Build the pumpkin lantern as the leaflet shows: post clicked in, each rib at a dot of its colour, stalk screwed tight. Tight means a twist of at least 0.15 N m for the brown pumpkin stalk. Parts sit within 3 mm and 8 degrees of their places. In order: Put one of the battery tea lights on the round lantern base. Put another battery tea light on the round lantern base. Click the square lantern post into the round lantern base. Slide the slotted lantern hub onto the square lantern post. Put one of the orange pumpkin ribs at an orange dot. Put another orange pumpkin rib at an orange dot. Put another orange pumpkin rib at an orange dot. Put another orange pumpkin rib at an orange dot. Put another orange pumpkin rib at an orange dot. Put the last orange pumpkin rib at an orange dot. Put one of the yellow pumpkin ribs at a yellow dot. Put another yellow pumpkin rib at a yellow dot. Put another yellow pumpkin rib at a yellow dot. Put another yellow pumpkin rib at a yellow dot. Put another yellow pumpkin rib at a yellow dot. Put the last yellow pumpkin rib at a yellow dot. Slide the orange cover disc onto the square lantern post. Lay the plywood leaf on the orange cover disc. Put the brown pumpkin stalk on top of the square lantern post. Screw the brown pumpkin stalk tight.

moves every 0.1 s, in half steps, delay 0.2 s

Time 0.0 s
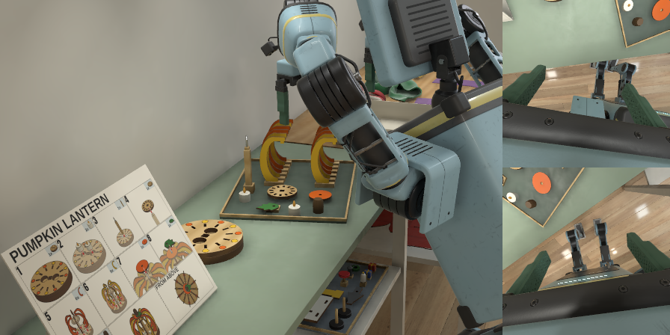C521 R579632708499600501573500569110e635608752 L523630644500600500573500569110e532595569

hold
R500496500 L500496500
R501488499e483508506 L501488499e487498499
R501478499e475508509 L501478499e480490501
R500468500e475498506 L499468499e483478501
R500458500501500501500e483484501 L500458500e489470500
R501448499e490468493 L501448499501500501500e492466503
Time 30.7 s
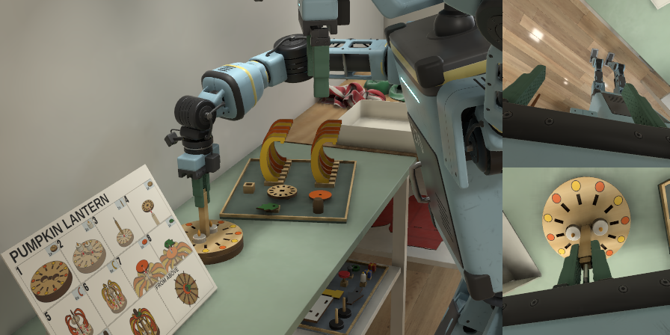C521 R464680648498600500544501590016e523610698 L521580521499600500500500600110e580545475

R501530501
hold
hold
R501516501
R501508501
R501502501
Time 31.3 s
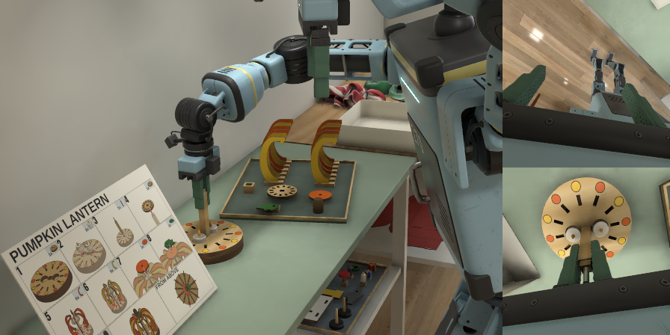C521 R464681648498600500544501590015e523611698 L521580521499600500500500600110e580545475

R500496500
R500494500
hold
hold
hold
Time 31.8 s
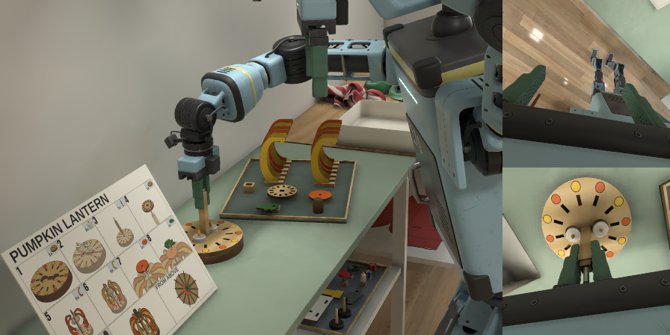C521 R464681649499600500544501590015e523610698 L520579521499600500500500600110e580545475

hold
hold
R500498500500500500540
R501498499500500500540
R503502500500500500540
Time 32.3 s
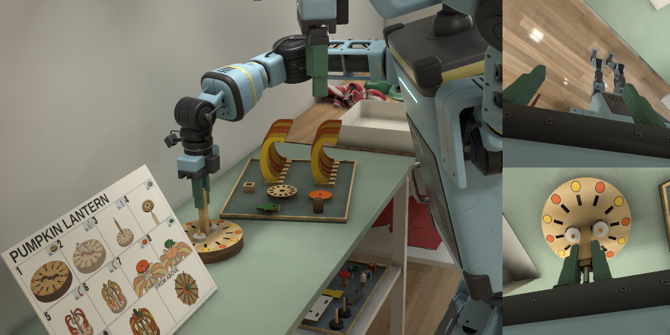C521 R464680648499600499544501590032e523610698 L520579521499600500500500600110e580545475

R501504501501500499540
R501502501501500499540
R500502500500500500528
hold
hold
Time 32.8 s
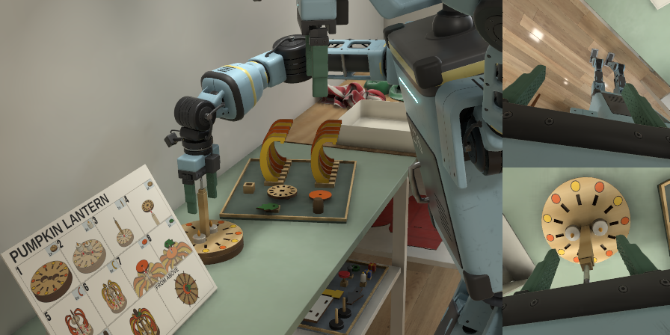C521 R464680649499600500544500590096e523610698 L520580521499600500500500600110e580545475

R500494500e500490500
R500472500
R499446499
R500426500
R503422503
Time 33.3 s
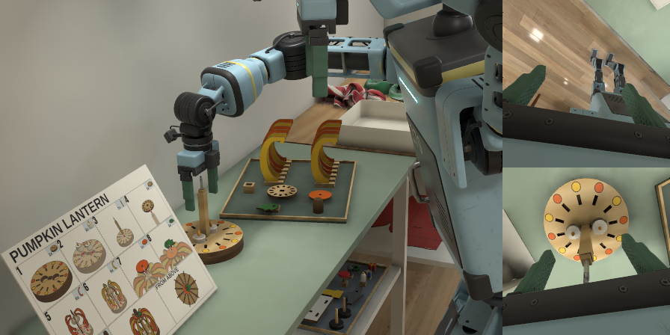C521 R464675649499600500544501590096e523607698 L520580521499600500500500600110e580545475

R509434513500502500500
R519450531
R537464560500506500500
R556478584500510497500
R568494598500512497500e574494581
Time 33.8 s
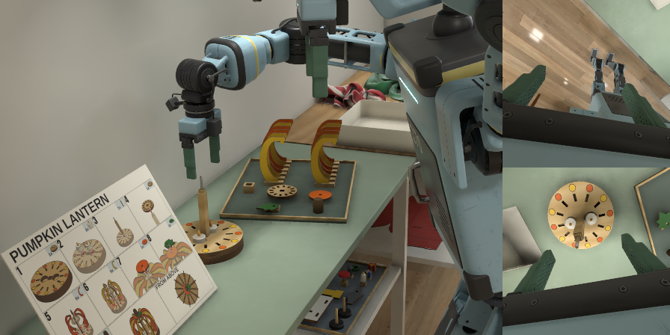C521 R468658656498600500546501589096e529600706 L520580520499600500500500600110e580545475

R572506599500514500500e583500579
R572520597500516500500
R569528596500516497500
R569542594500516497500
R568550589500518500500
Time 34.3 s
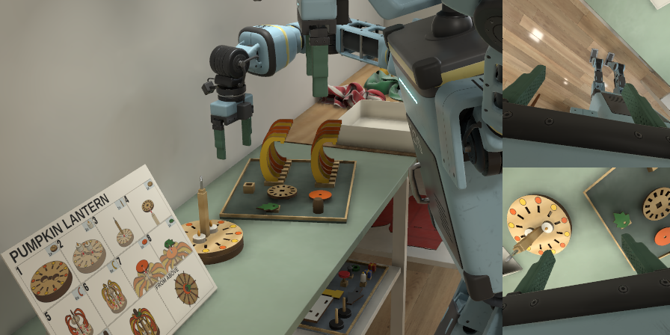C521 R488662685499600500559500581096e551601727 L520580521499600500500500600110e580545475

R568560586501518499500
R564564582501514499500
R559570576501512499500
R555570569500512500500
R546566555500510500500
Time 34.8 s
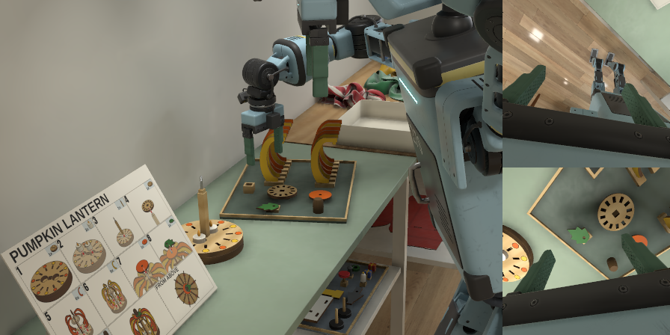C521 R504678705500600500569500572096e574608737 L520580521499600500500500600110e580546475

R534558539
R519546521500502500500
R506532510
R501516504
R500504500
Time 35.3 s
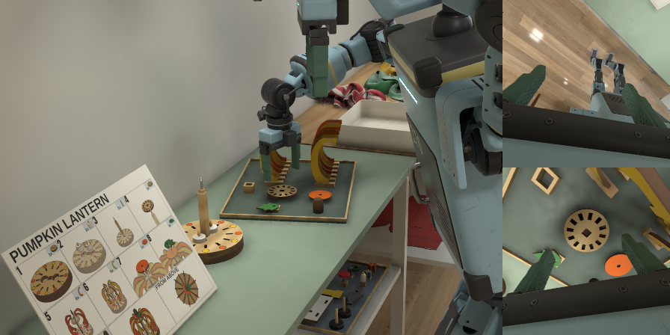C521 R511692715500600500572500569096e581610738 L520580521499600500500500600110e580546475

hold
hold
R500516500
R499534501
R499548501500500497500
R499550501
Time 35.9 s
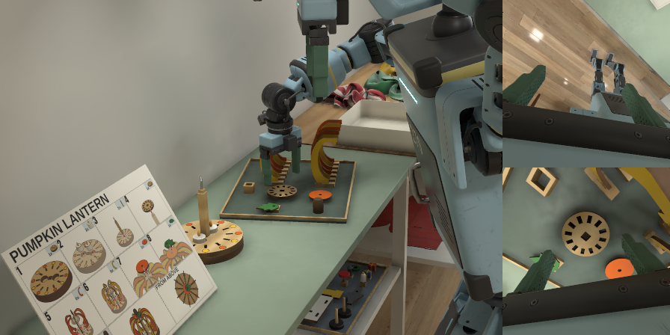C521 R511697715500600500572500569096e580611738 L520580521499600500500500600110e580545475

R500540503
R500526500e490498498
R500512500
hold
hold
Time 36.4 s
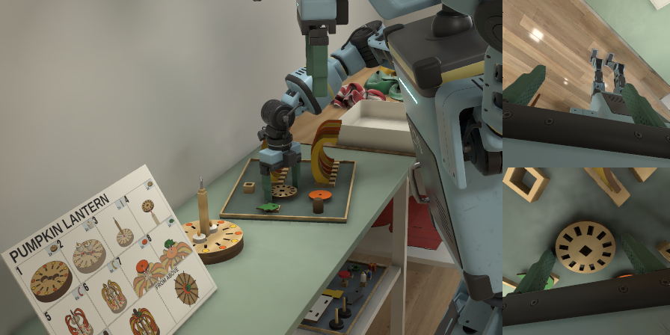C521 R511705715501600500572499569096e575612737 L521579521499600500500500600110e580545475

R500500500
R500500500500500500460
R500500500500500500460
R500500500500500500460
R500500500500500500490
R500498500500500500490
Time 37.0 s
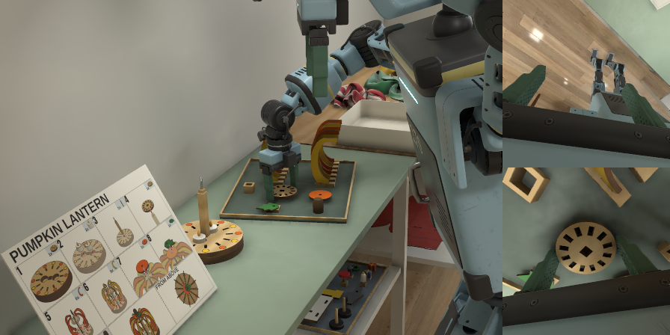C521 R511705715501600500572499569079e575612737 L520580521499600500500500600110e580545475

R496480496500500500490
R488460487
R474442470500504500500
R457430455500506500500
R447424440500508500500
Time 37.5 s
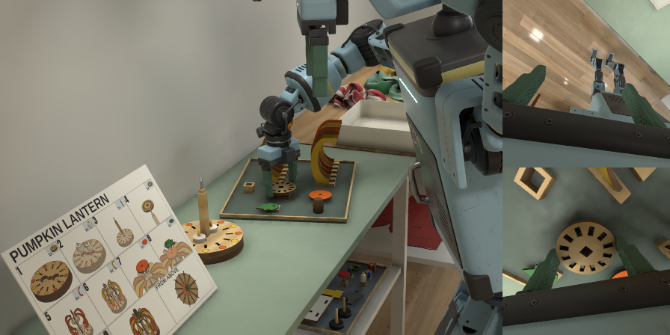C521 R508697712500600500573500568078e575611737 L521580521499600500500500600110e580545475

R442424434500508500500
R441426430500510500500e435478478
R441430427500512500500
R440436423500512500500
R440440420499510499500
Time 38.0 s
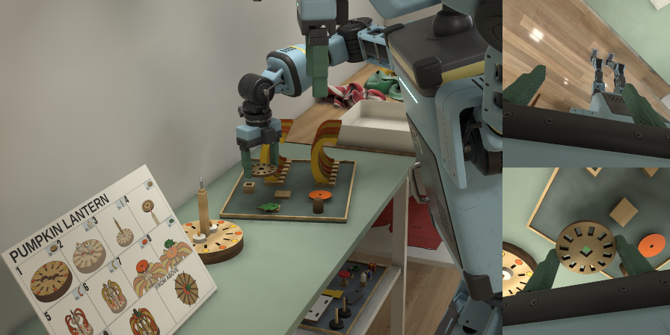C521 R493677694500600500579500561078e560606732 L520580521499600500500500600110e580545475

R437444417500510500500
R437450414500512500500
R438456411500512500500e423474437
R439462410500510500500
R442470410500508500500
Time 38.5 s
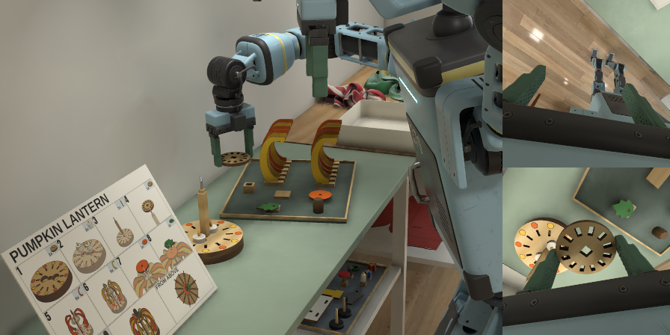C521 R477662671501600500585499553078e539600717 L520580521499600500500500600110e580545475

R447482416500506500500
R456494429499504501500
R467506444
R482516468500502503500
R494520487
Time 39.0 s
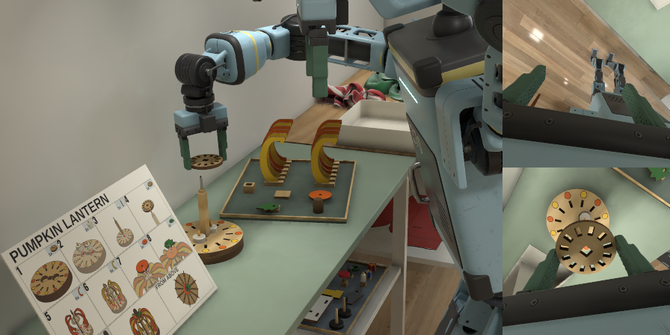C521 R465658651501600499588499548078e524599700 L520580521499600500500500600110e580545475

R499514499500500500500
hold
R500500500
hold
R501502499
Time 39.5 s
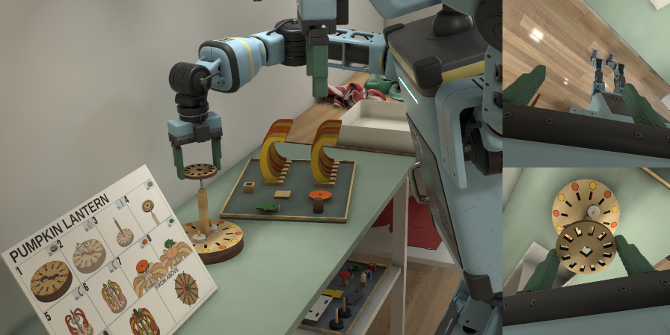C521 R464661648501600500588499548078e523600698 L520580521499600500500500600110e580545475

R501506499
R504514499
R503524500
R501530501
R500534500
R500532500
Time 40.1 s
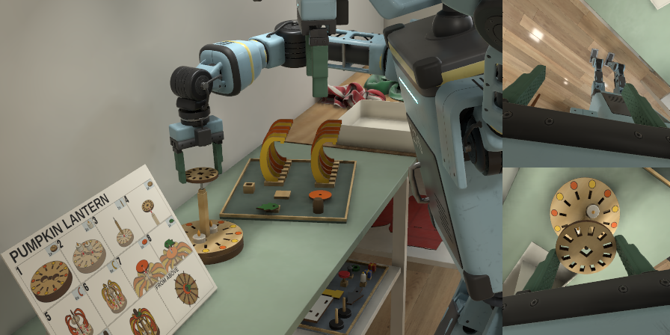C521 R464665648501600500588499548078e523602698 L520580521499600500500500600110e580545475

R500524500
R500516500
R500510500
R500508500
R500508500
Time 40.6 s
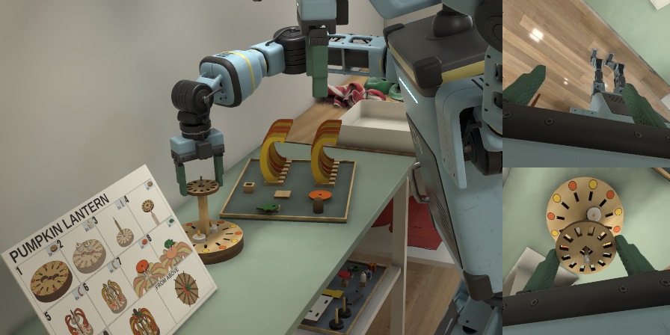C521 R464671648501600500588499548078e523605698 L520580521499600500500500600110e580545475

R500508500e500496500
hold
hold
hold
R500502500500500500514
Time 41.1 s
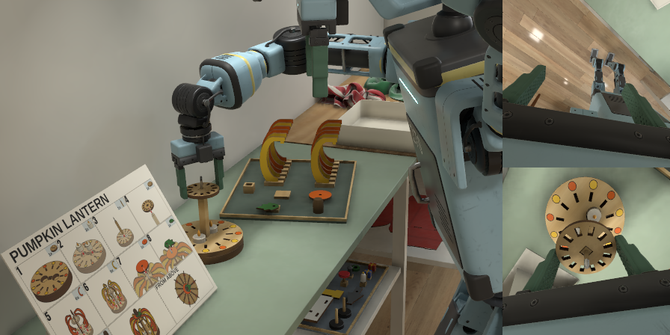C521 R464673648501600500588500548078e523605698 L520580521499600500500500600110e580545475

hold
hold
hold
R500496500
R500478500
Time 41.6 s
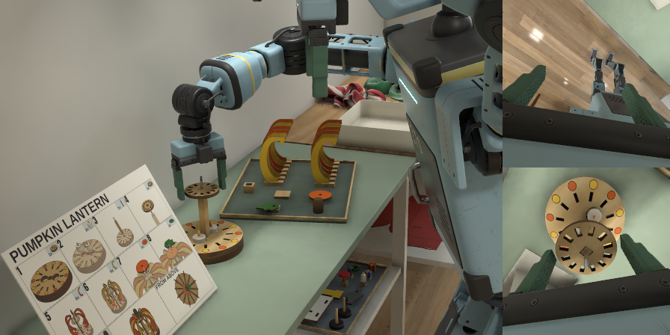C521 R464673648501600500588500548092e522605698 L520580521499600500500500600110e580545475

R499458499
R499444499
R500440500
R500450500
R500466500
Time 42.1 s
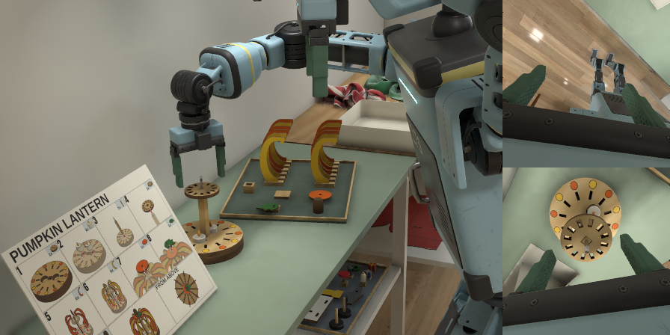C521 R464660648500600500588500548092e523600699 L520580521499600500500500600110e580545475

R500484500
hold
hold
R509498516500506500460
R520498535501514501460
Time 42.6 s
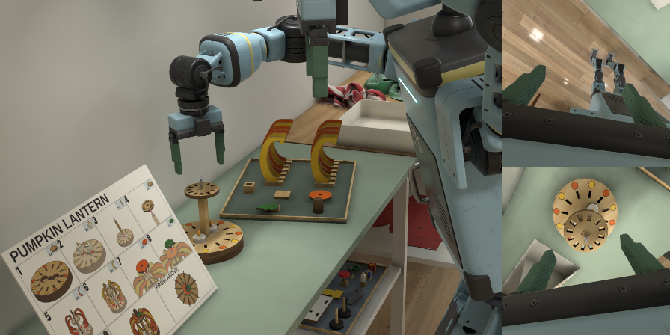C521 R464657648501600500588500548092e523598699 L520580521499600500500500600110e580545475

R534506560500528503460
R546514579500540503460
R549518592500550503462e566502575
R548516594501558504500
R548514591501562504500
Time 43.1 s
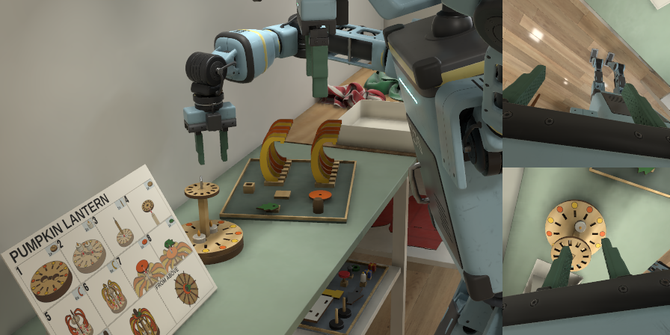C521 R473660665498600500598502520028e535599714 L520580521499600500500500600110e580546475

R547512589500566506500
R544512589498568504500
R541510589498568504500
R540508588497570505500
R540504588497570505500
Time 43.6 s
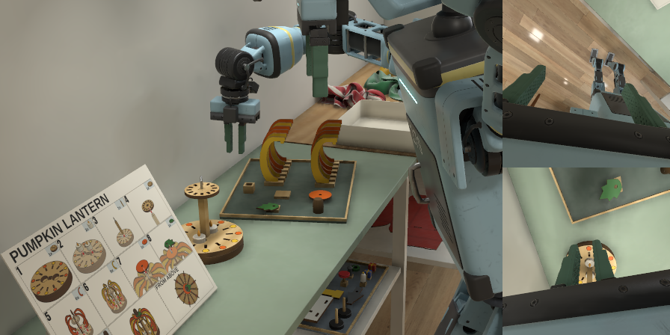C521 R486663692493600501588507454019e555602729 L520580521499600500500500600110e580546475

R540502588497570505500
R538502589495570507500
R540502590495568507500
R540500593495566507500
R538496594494564505500
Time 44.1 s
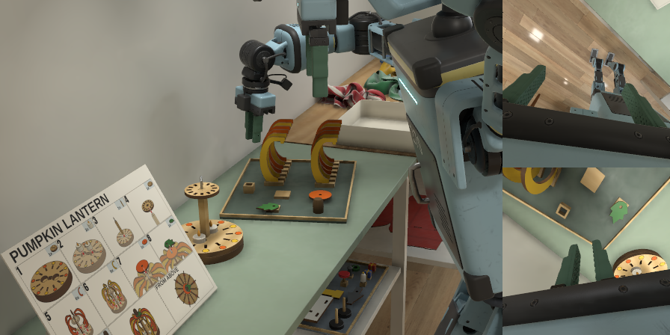C521 R496664714488599502547507412019e576606737 L520580521499600500500500600110e580546475

R537494596494562505500
R537494596494556505500
R535494591494548505500
R530496580496536504500
R522498564497526503500
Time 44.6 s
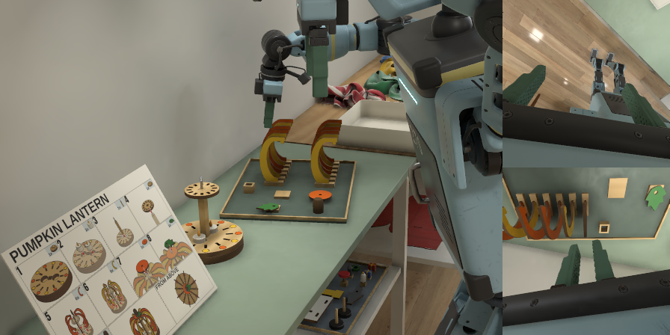C521 R505663740484599503494502400019e592608739 L520580521499600500500500600110e580546475

R513508539499516501500
R506518519
R502514506
hold
R500500500
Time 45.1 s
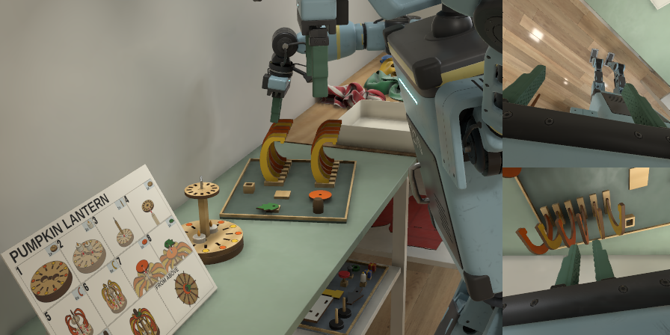C521 R509665750483599503481500402019e595608739 L520580521499600500500500600110e580546475

hold
R500502500
R497514500
R496530501501500501500
R497540503
R500542503
R500534500
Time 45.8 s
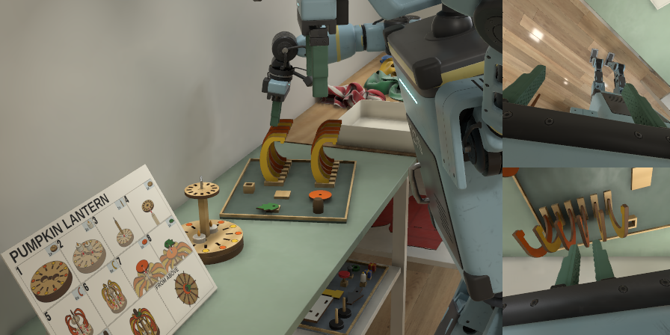C521 R508670750483598504481500402019e595608739 L520580521499600500500500600110e580546475

R500524500
R500512500
hold
hold
hold
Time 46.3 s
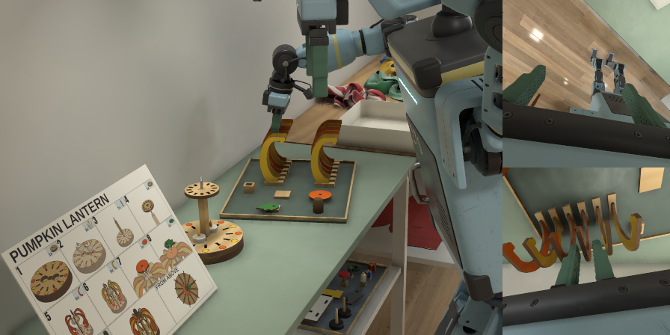C521 R508676750482598504481500402019e594608739 L520580521499600500500500600110e580546475

R500500500500500500481
hold
hold
hold
R500492500
R500478500
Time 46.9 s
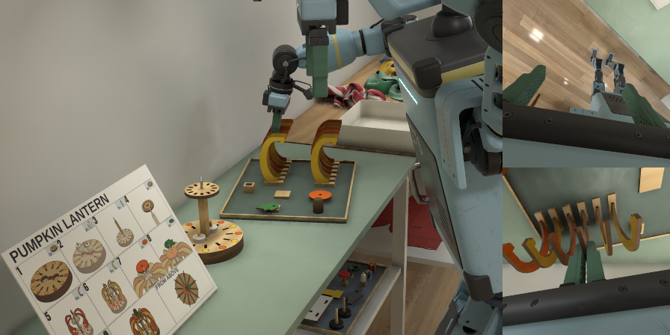C521 R508676750482598504481500402004e594608739 L520580521499600500500500600110e580546475

R500454500
R500428500
R499404499500498500500
R499390499499496499500
R496388498499496499500
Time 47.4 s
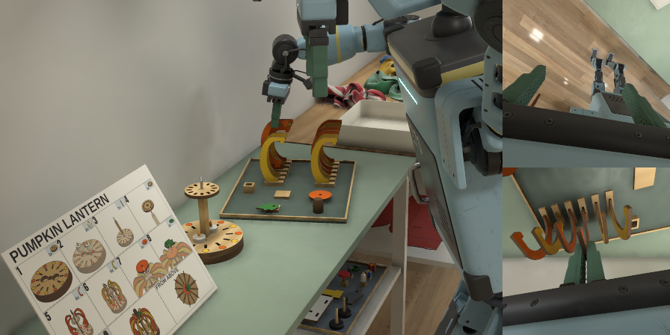C521 R508661750482598504482500402004e595607739 L520580521499600500500500600110e580546475

R491400492501496499500
R476422476501494499500
R455448455
R436474431500494500500
R426498413500492500500
